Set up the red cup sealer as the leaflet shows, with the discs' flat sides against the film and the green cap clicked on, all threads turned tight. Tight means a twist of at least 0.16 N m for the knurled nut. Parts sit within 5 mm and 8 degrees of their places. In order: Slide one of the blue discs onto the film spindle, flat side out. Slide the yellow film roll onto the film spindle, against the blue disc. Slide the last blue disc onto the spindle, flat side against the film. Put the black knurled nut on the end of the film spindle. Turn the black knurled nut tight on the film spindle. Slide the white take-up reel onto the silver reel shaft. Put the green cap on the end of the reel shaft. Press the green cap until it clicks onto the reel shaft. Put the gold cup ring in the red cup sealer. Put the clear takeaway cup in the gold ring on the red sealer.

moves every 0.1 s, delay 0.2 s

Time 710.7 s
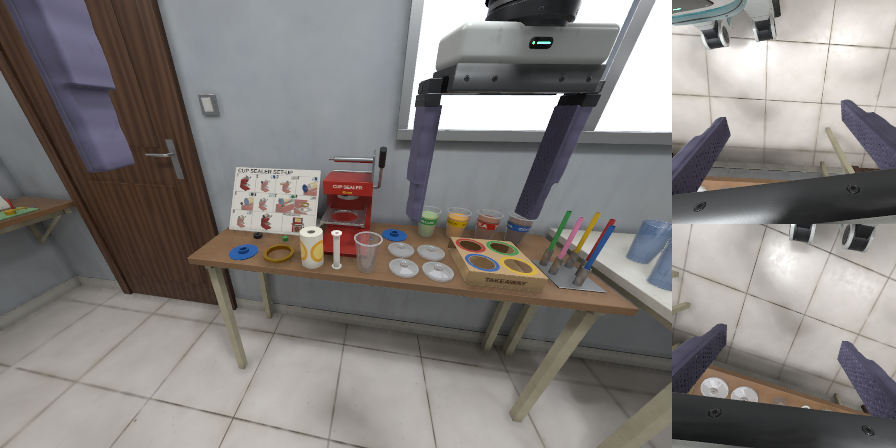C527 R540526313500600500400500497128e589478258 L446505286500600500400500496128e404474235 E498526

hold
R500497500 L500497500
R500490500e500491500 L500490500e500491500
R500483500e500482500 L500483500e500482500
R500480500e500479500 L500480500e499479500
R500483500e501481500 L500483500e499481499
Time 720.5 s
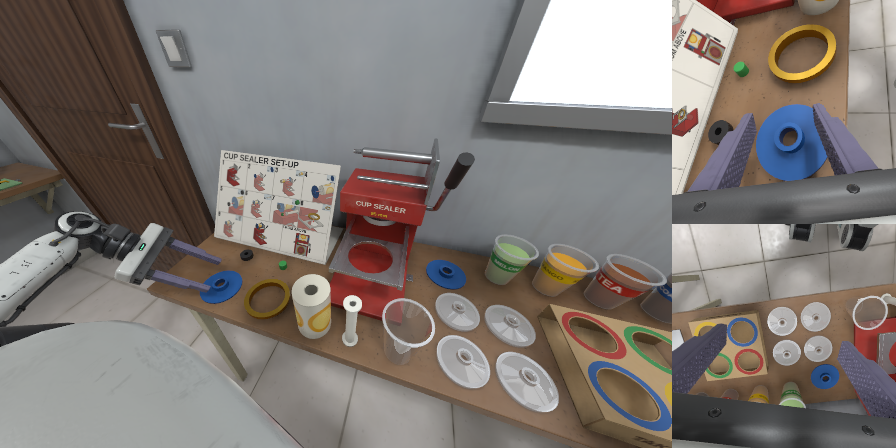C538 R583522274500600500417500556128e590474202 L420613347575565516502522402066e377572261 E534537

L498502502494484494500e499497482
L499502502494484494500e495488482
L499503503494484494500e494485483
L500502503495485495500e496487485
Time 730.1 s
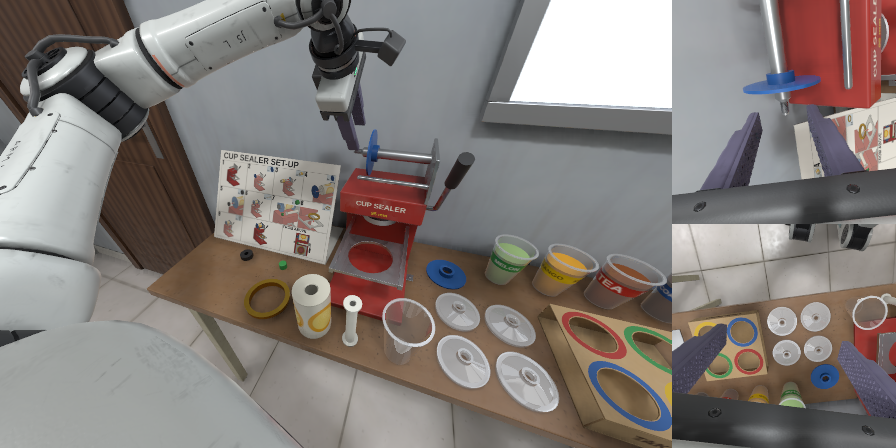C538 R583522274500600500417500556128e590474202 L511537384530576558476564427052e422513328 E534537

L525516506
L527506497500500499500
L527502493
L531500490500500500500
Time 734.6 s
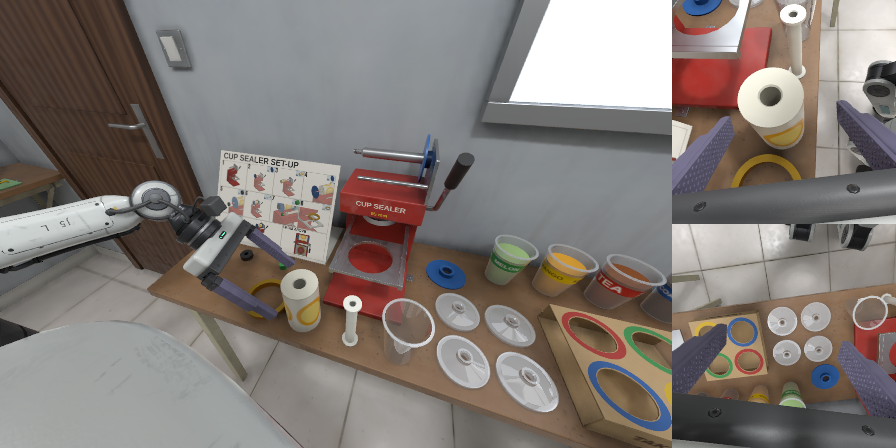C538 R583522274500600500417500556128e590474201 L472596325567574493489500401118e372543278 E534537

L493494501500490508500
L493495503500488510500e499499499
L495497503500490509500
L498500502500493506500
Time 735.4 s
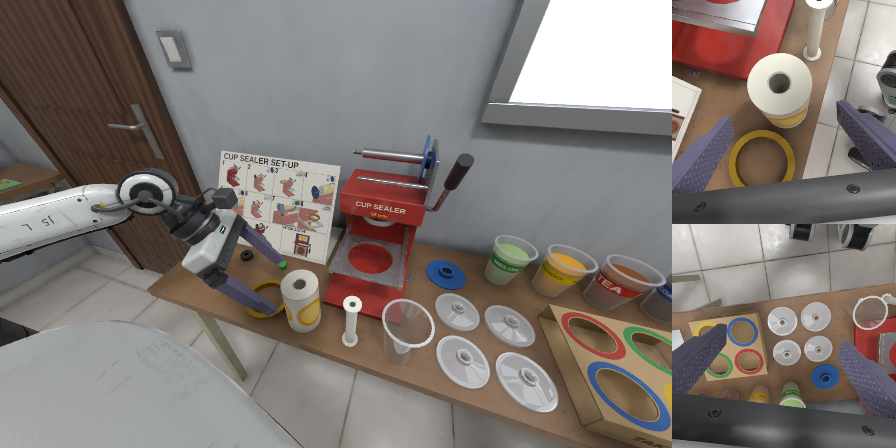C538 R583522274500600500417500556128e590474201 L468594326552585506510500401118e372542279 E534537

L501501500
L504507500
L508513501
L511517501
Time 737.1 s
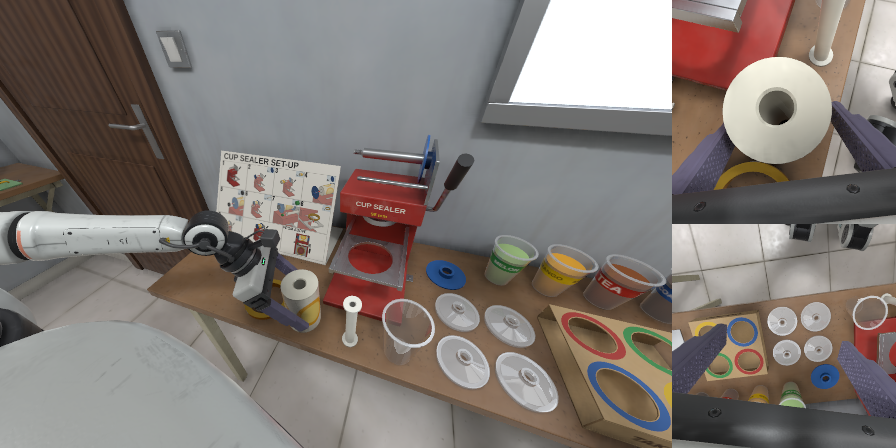C538 R583522274500600500417500556128e590474201 L481615327553585505510500400103e378539295 E534537

hold
hold
hold
L500497501499499500490
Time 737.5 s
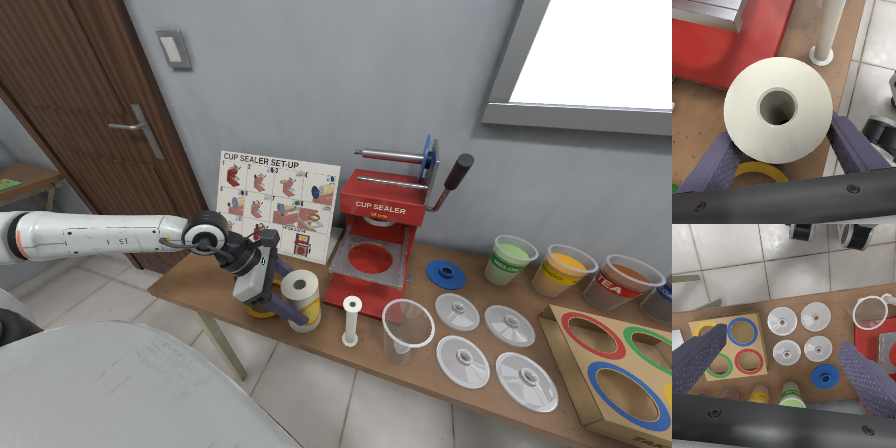C538 R583522274500600500417500556128e590474201 L481614327553585505510500400080e378539295 E534537

L500491501498498500490
L500485505495495499500
L499482509491492498500
L498481513489489497500
L498480515488488497500
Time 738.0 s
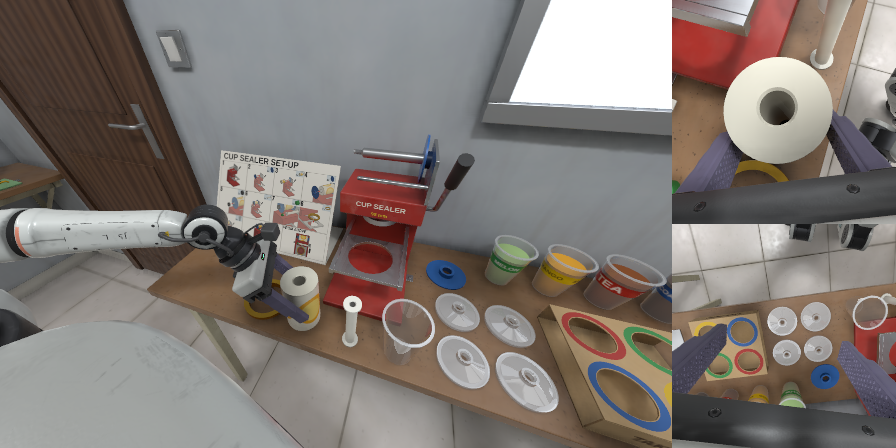C538 R583522274500600500417500556128e590474201 L481611329553585503516493401080e378539296 E534537

L498481516488489497500
L498482518488489497500
L498482519488488497500
L498482518489489498500
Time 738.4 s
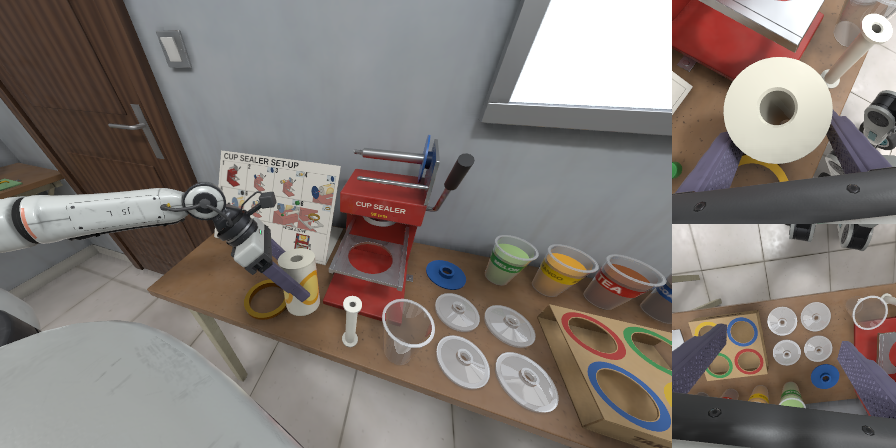C538 R583522274500600500417500556128e590474201 L480602337557582495533471410080e380539297 E534537

L499485515491491498500
L499489510493493498500
L499493506496496499500
hold
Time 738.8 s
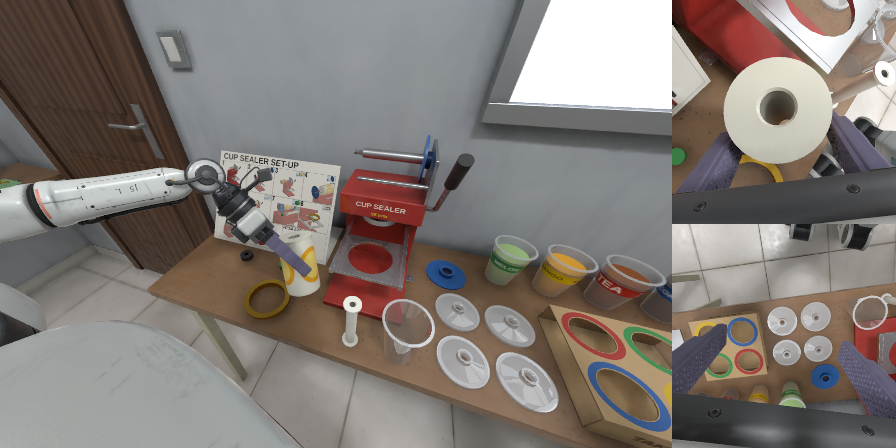C538 R583522274500600500417500556128e590474201 L479596343560579492543458420080e381538300 E534537

L500498501
hold
hold
L500495504497497499500
L499490509494495498500
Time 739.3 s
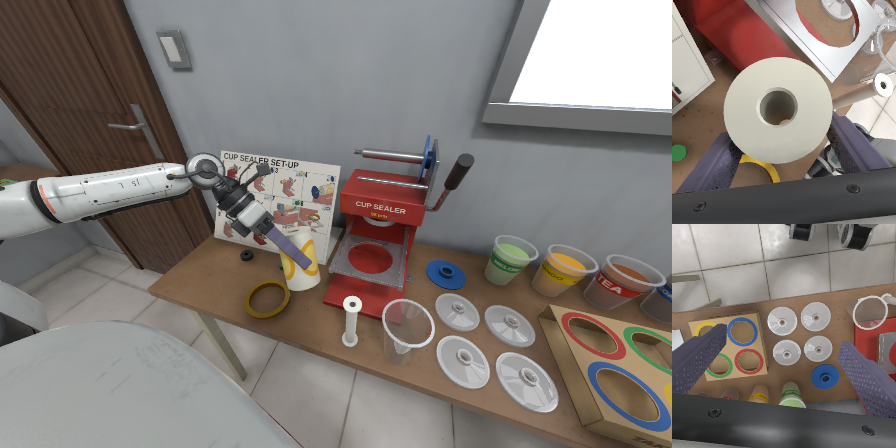C538 R583522274500600500417500556128e590474201 L479595344561579491545456422080e381538300 E534537

L498485516491492498500
L498482520488489498500
L499480523487488497500
L499480524487488497500
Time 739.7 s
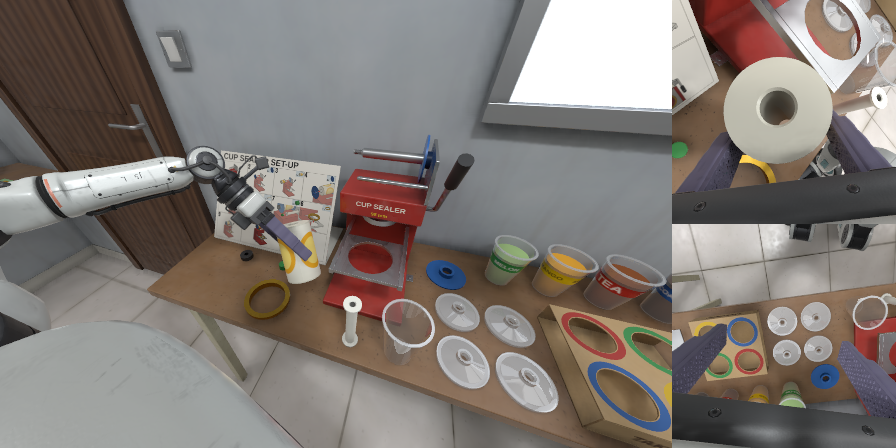C538 R583522274500600500417500556128e590474201 L479590350564576488553445435080e384538304 E534537

L500479525487488497500
L501478526488487497500
L501478526488487498500
L502478526487488497500
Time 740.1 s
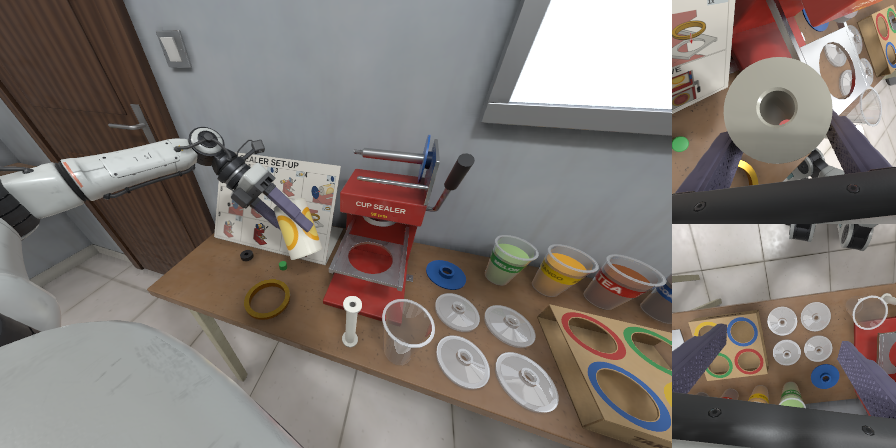C538 R583522274500600500417500556128e590474201 L478582360569571485559433456080e388537310 E534537

L504478526487488497500
L505478526487488497500
L505478524487488497500
L505479523487488497500e516492512
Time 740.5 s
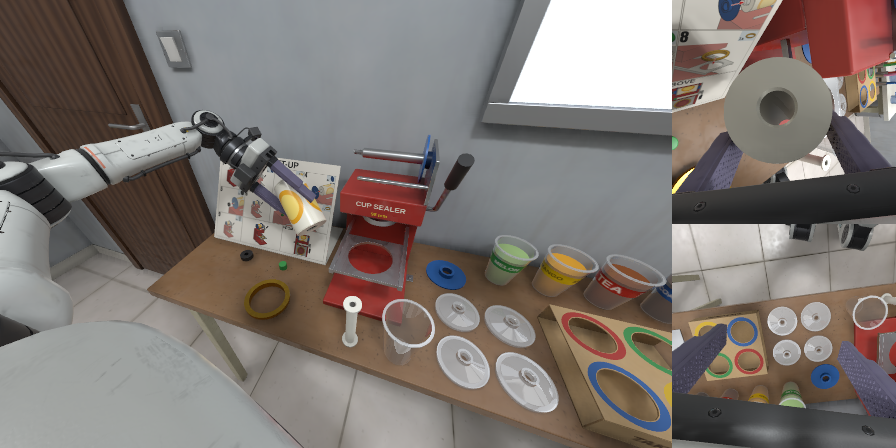C538 R583522274500600500417500556128e590474201 L480573372575565485562424482080e395535317 E534537

L506479523487488497500
L506479522488487497500
L506481520487487497500
L506481520487488496500
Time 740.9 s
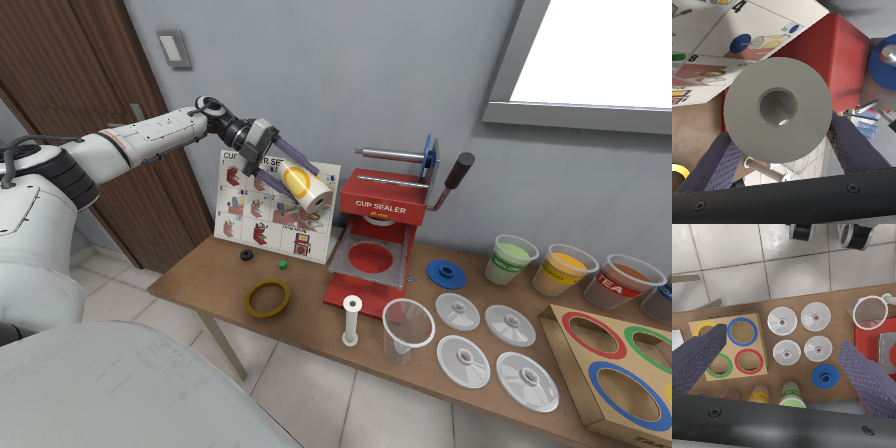C538 R583522274500600500417500556128e590473201 L482563383580558487560420510080e402532322 E534537

L506482519487488497500
L506484518487488497500
L506484516487488497500
L506485514487488497500
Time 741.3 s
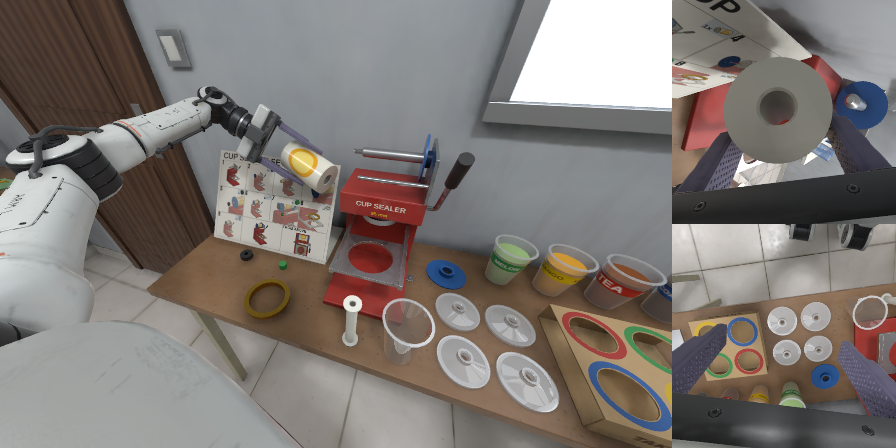C538 R583522274500600500417500556128e590473201 L485556391585553491552423537080e408530326 E534537

L506486513487488497500
L505488511487488497500
L506490508488488496500
L506492505489489497500
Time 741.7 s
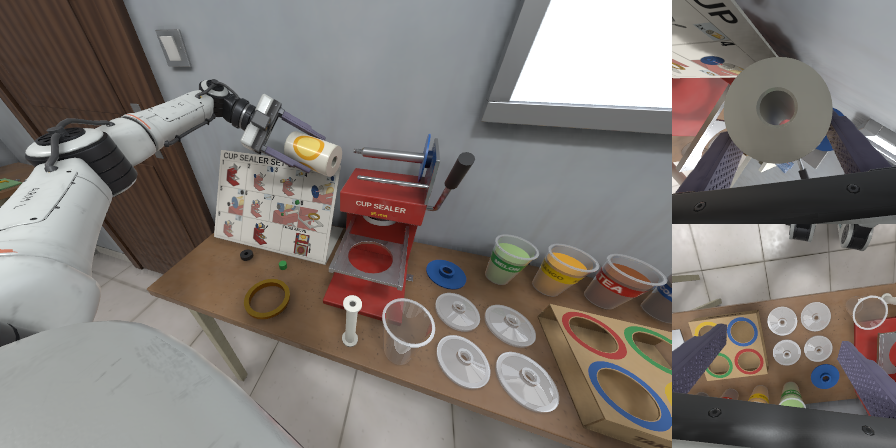C538 R583522274500600500417500556128e590473201 L488550398588547498537433564080e411529327 E534537

L504495503491492498500
L502496501494495498500
L500498500497497499500
L500499500499499499500
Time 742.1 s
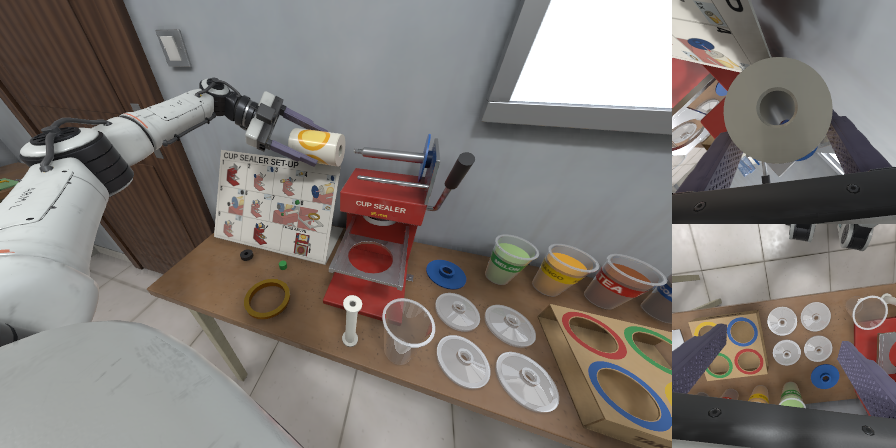C538 R583522274500600500417500556128e590474201 L490548400590544503527441576080e409529326 E534537

hold
L500499499
L501498499
L508497496500500500500
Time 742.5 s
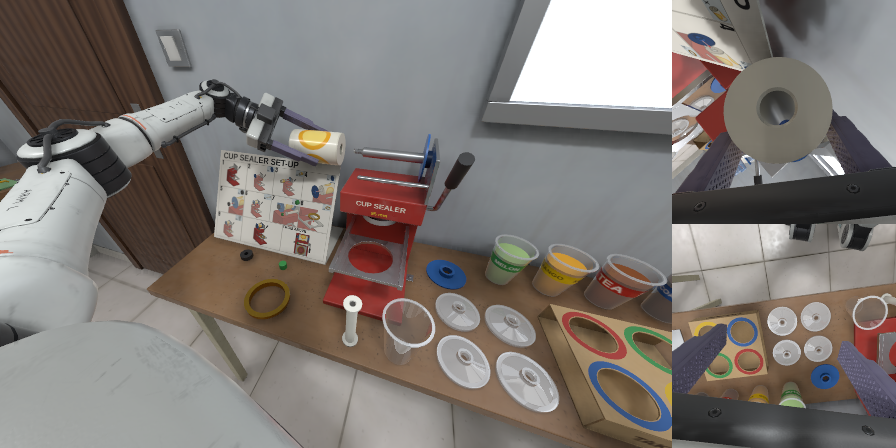C538 R583522274500600500417500556128e590473201 L490548400590543503525442578080e409529326 E534537

L516497494500501501500
L520498492
L521498492
L520498492
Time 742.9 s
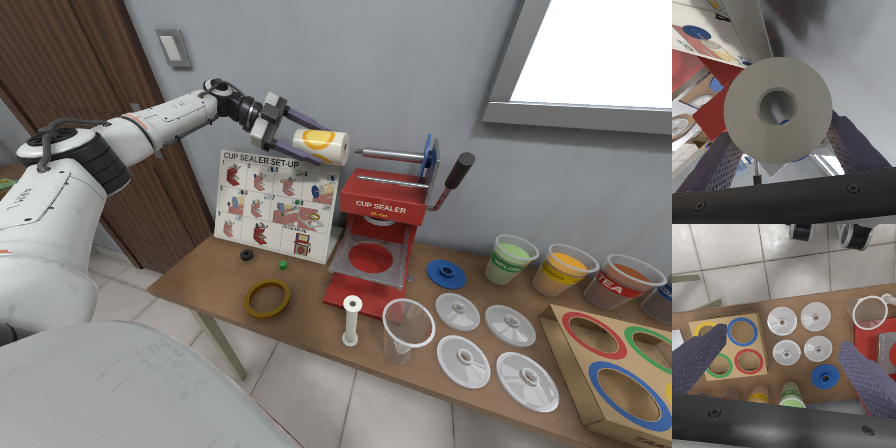C538 R583522274500600500417500556128e590473201 L496548398589545503526443578080e410529327 E534537

L520498493
L523498492e504495502
L526498491
L533498488
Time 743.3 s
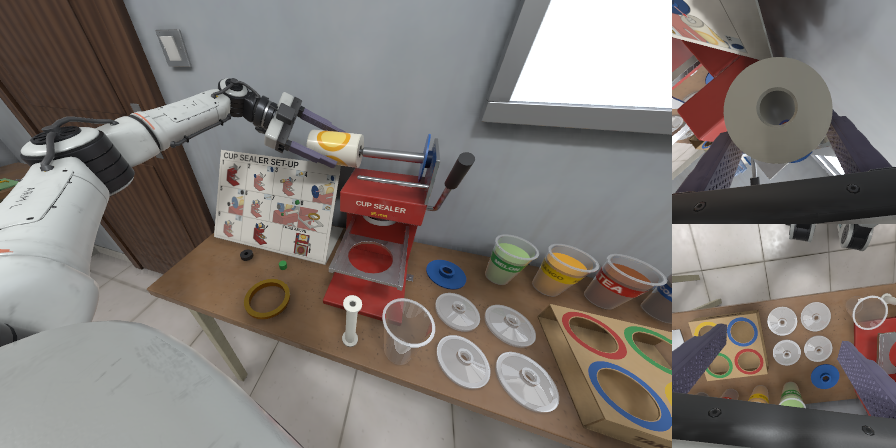C538 R583522274500600500417500556128e590473201 L504548396589545503526443578080e411528327 E534537

L538499487
L541498486
L540498486
L536498487
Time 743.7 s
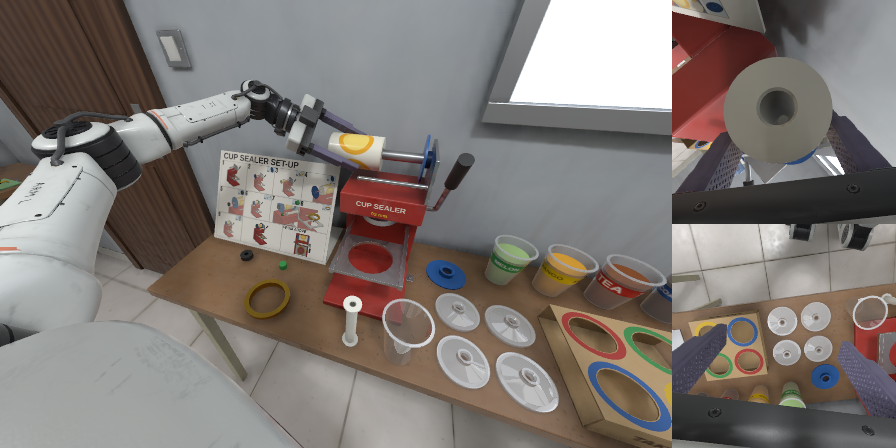C538 R583522274500600500417500556128e590474201 L520548391589545503526443578080e416527329 E534537

L531498489
L523498492
L514498495
L506498497
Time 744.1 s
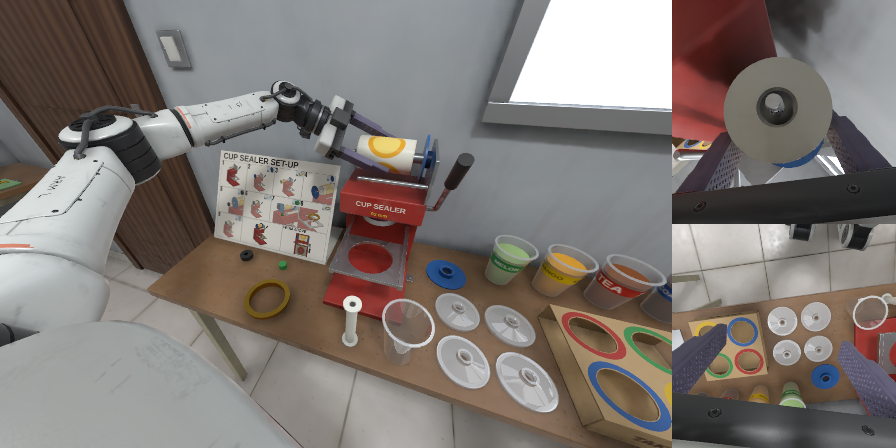C538 R583522274500600500417500556128e590474201 L536548385589545503526443578080e422525331 E534537

hold
hold
hold
L501499499500500500514
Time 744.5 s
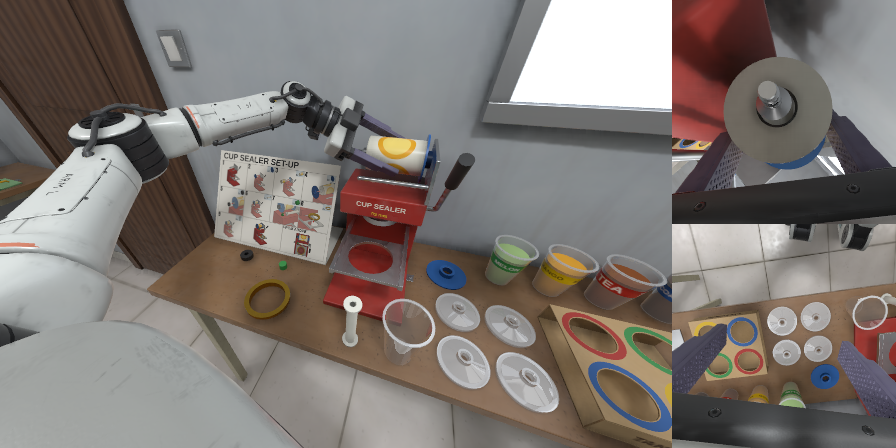C538 R583522274500600500417500556128e590474201 L538548385589545503526443578080e423525332 E534537

hold
hold
hold
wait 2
L494500500
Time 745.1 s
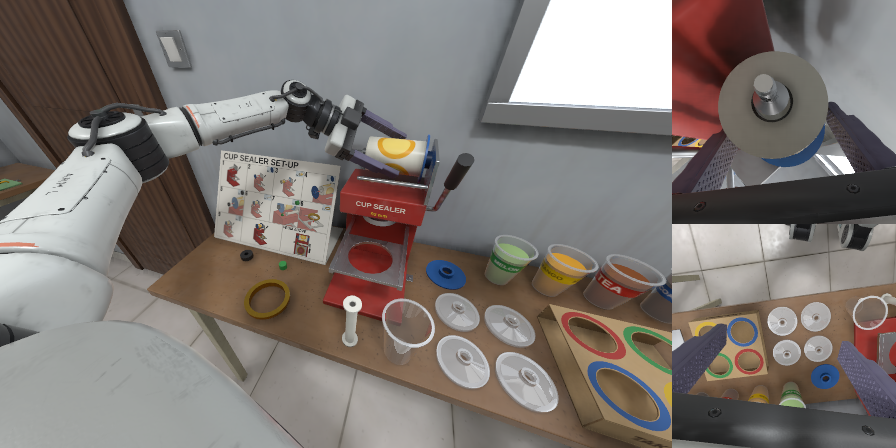C538 R583522274500600500417500556128e590474202 L538547384590544503526443578094e423525332 E534537

L486495500
L479489499
L474487499
L473487499
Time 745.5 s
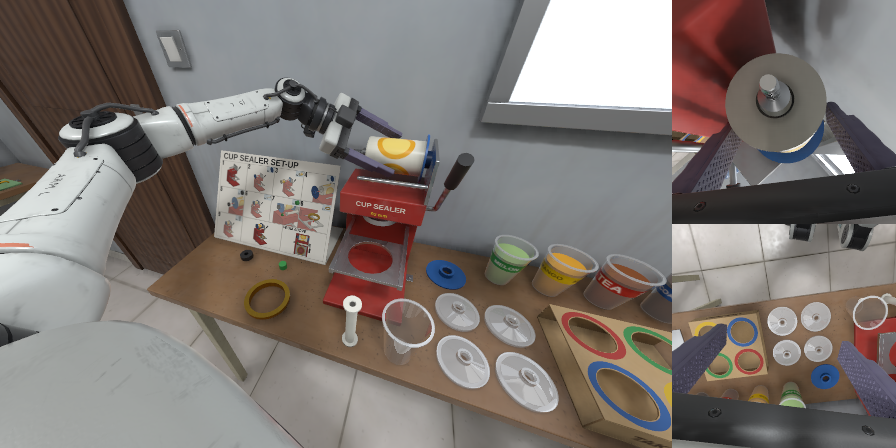C538 R583522274500600500417500556128e590474201 L531544384590544503526443578094e419525330 E534537

L473487499
L474488498503502502500
L477490496507504504500e488494492
L481493490511505506500
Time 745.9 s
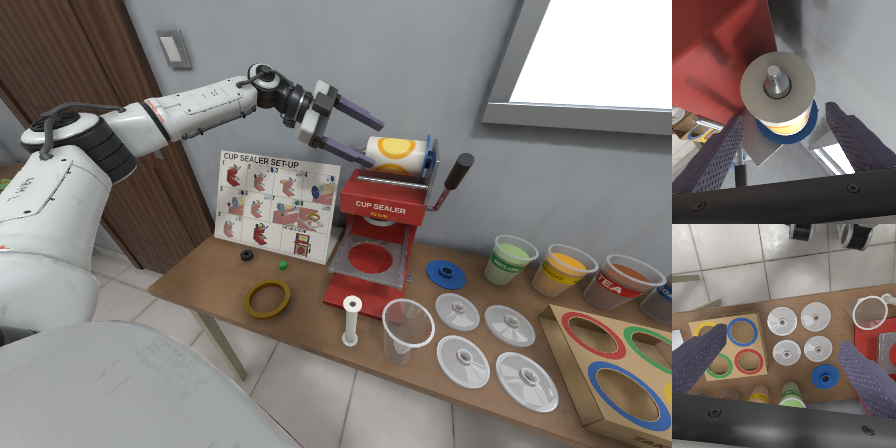C538 R583522274500600500417500556128e590474201 L520539383589546503528440575094e412524327 E534537

L485495483514506508500
L491498476515506508500
L497503470516506507500
L504507467516506507500
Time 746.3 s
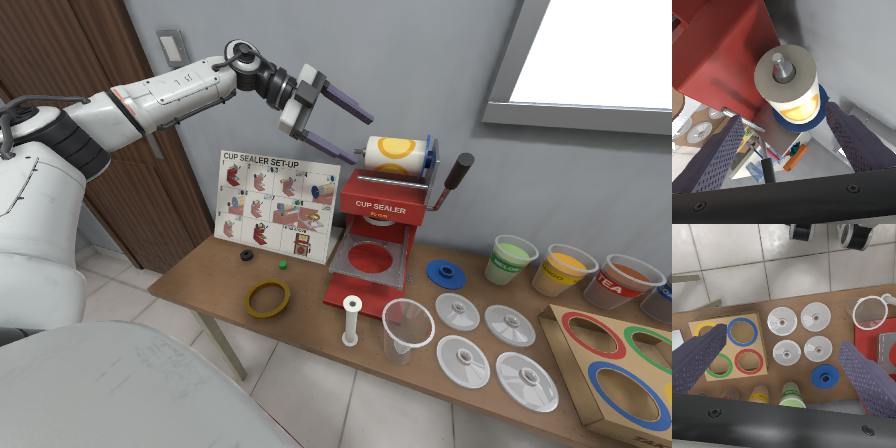C538 R583522274500600500417500556128e590474202 L514537376584554506540431561094e405522323 E534537

L510511464516506508500
L515516463515506508500
L519520463515506507500
L523524465516505507500e507491502
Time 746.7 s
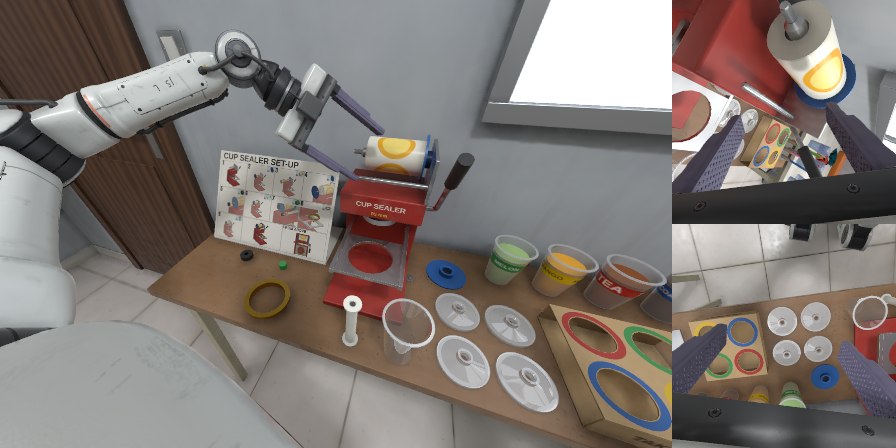C538 R583522274500600500417500556128e590474202 L518542361578561513553424538094e401522320 E534537

L527526468516505508500
L529529472515506509472
L531533477514506509500
L532535480515505509500
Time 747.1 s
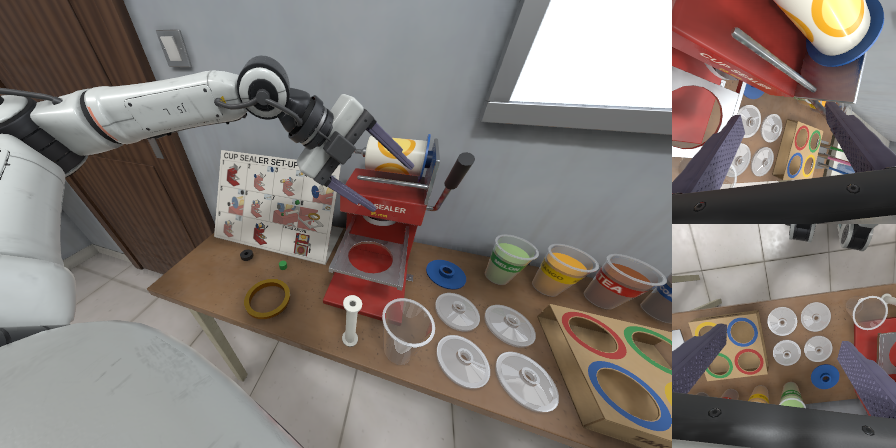C538 R583522274500600500417500556128e590474202 L530553347572566523564425514094e407517323 E534537

L533536483515505509500
L533537487515506509500e553487514
L534538491515506509500e559490511
L534537495515505509500
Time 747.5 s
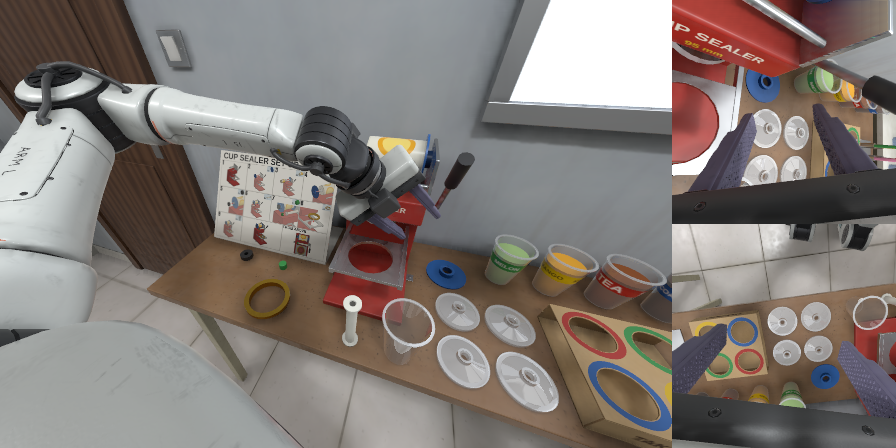C538 R583522274500600500417500556128e590474202 L546572338563570533576436489066e428511329 E534537

L534537498514505510500
L533537503514506510500
L532537507514506510500e557509496
L530535512514506511500
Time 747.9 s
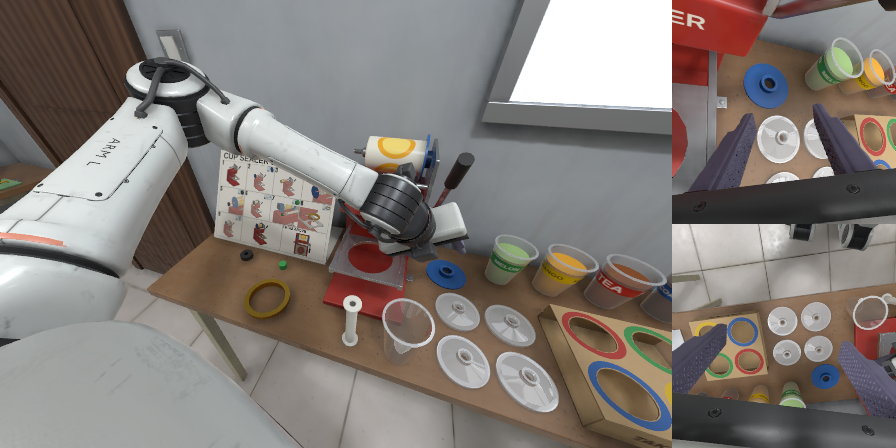C538 R583522274500600500417500556128e590473202 L560587338557571542582450472066e455512332 E534537

L529532518514507511500
L526531525513507511500
L523530531512507511500e534516490
L519529535512507511500e530518490
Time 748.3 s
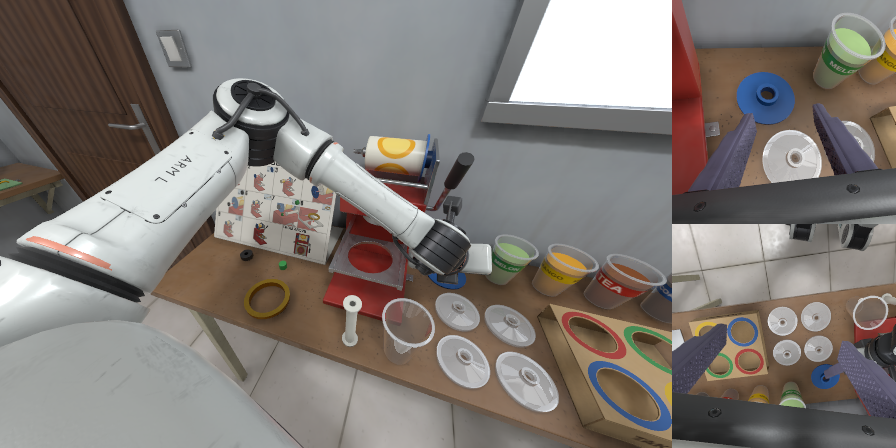C538 R583522274500600500417500556128e590473202 L574604346549570552585475454066e476518328 E534537

L516528536512508511500e521529495
L511525531511507510500e514529497
L506520521508504506500e511520496
L502513512505502503500
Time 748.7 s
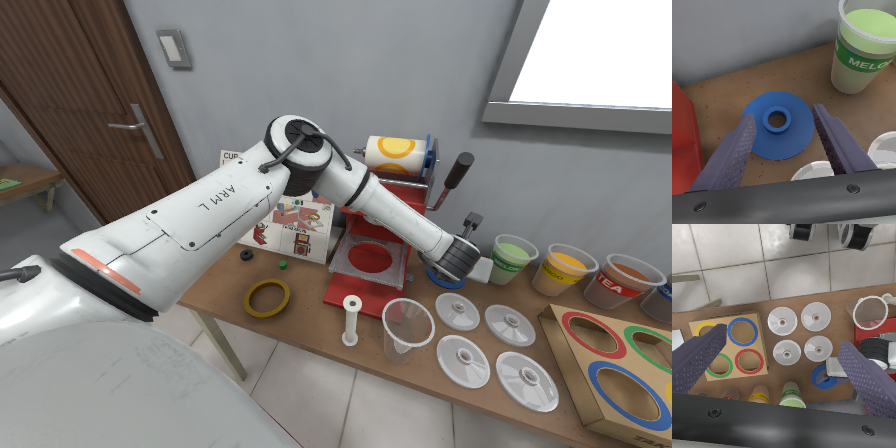C538 R583522274500600500417500556128e590474201 L581616359544568559582497442066e487529325 E534537

hold
hold
hold
L500500501
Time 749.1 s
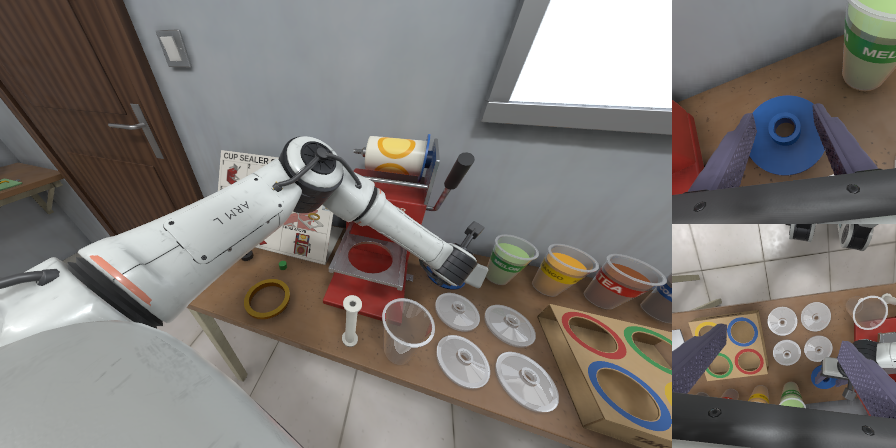C538 R583522274500600500417500556128e590474202 L581618361544567560581500441066e489532324 E534537

hold
L500503501
L501509502
L502513504e499515501
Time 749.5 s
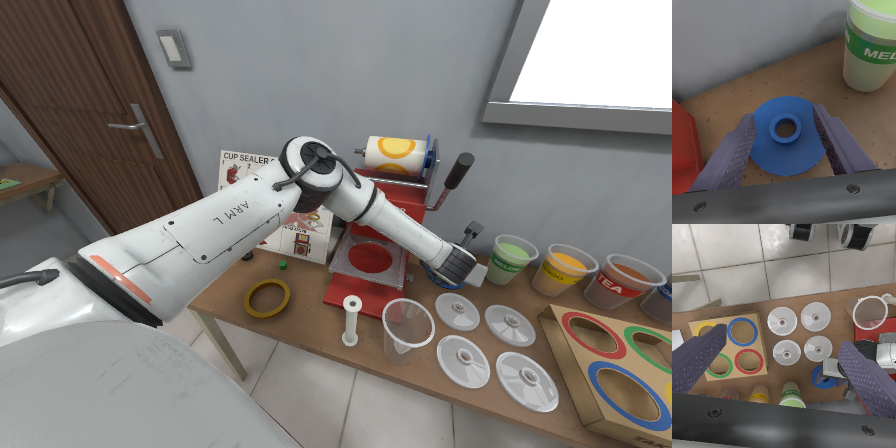C538 R583522274500600500417500556128e590474202 L581618362544567560581500441066e489532324 E534537

L502514503e499517502
L500510503e497512501
L501504501500501500500
hold
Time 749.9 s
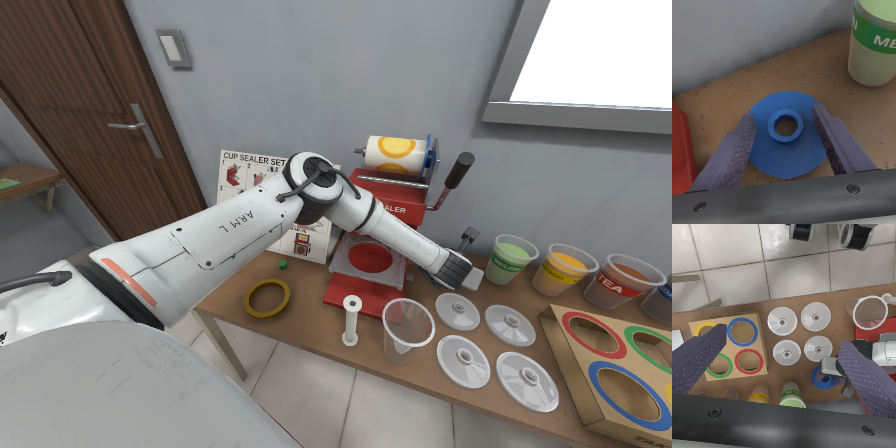C538 R583521274500600500417500556128e590473201 L582624363544567560581500441066e489538324 E534537

hold
L500500500500500500464
L500500500
hold
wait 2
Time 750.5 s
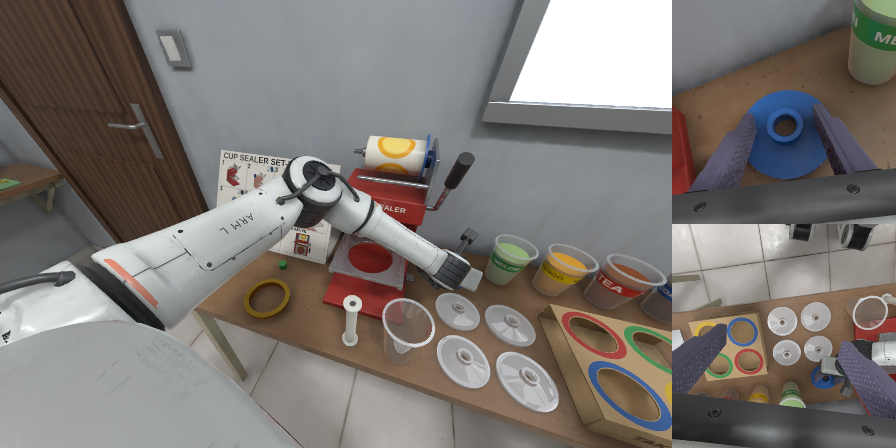C538 R583522274500600500417500556128e590473202 L582624363544567560581500441066e489539325 E534537

hold
hold
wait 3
L498491497499499499500
L496480492499498498500
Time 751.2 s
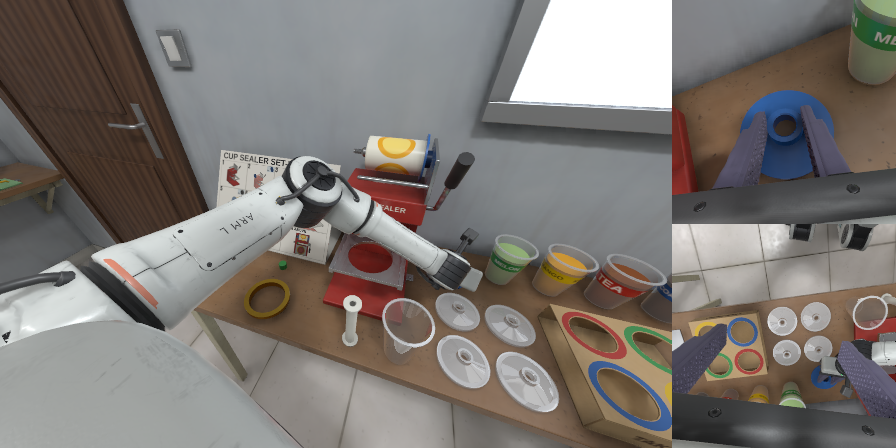C538 R583522274500600500417500556128e590473202 L582624363544567560581500441039e489539325 E534537

L492469483498497497500
L487464475496495495500
L483462472495494494500e483472506
L481461472495493493500e482473505
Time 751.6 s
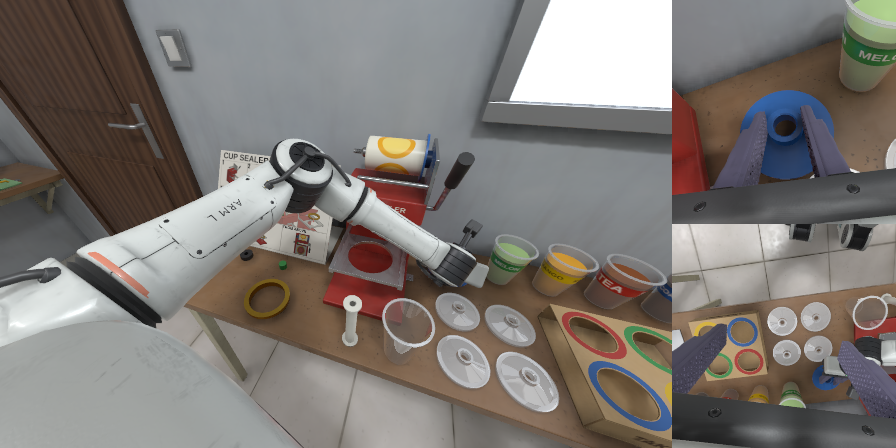C538 R583522274500600500417500556128e590474202 L577609354545567559584492446039e483530327 E534537

L478461473495493493500e479475505
L476461475494493493500e475476505
L474461478494493492500e472479505
L471461481494493491500e469480504
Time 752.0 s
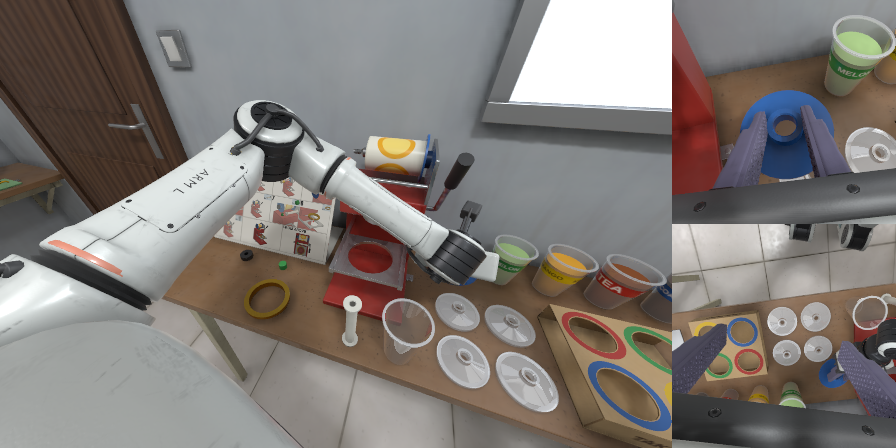C538 R583522274500600500417500556128e590474202 L569594344546566559587480454039e473519330 E534537

L468462485493493491500e464482504
L466463489493493491500e459485503
L464464494493493490500e453488502
L462465499492493490500e447492500
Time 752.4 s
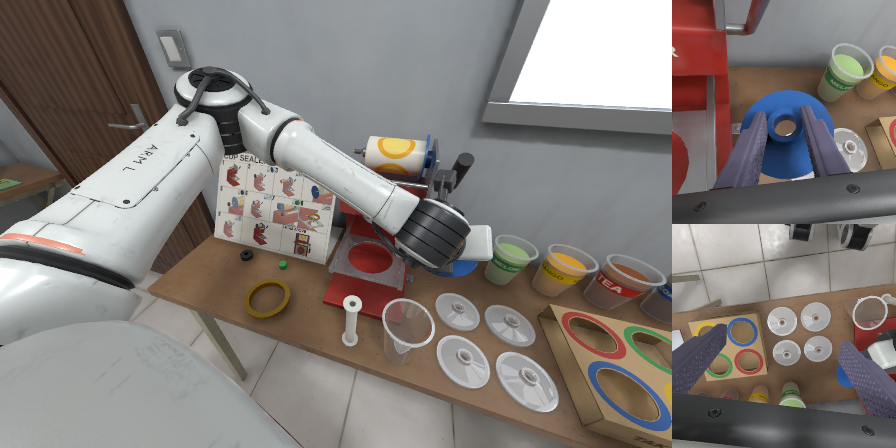C538 R583522274500600500417500556128e590474202 L555577337550565557587463466039e457511331 E534537

L460467504492494490500e442498497
L459469508492494490500e438503493
L459470511492494490500e436509489
L459472514491494489500e437516484
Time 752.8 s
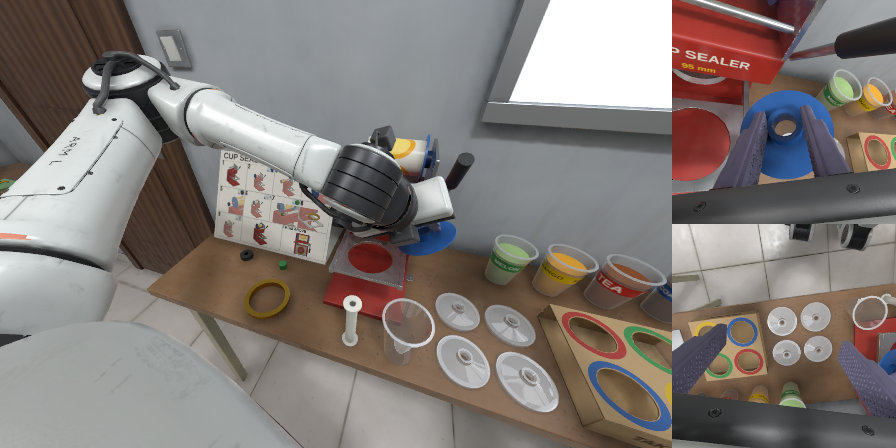C538 R583522274500600500417500556128e590474201 L537562338555563555582447479039e432510330 E534537

L460474518491494489500e439521480
L460476522491494489500e444525476
L461478525491495489500
L462479528491495489500
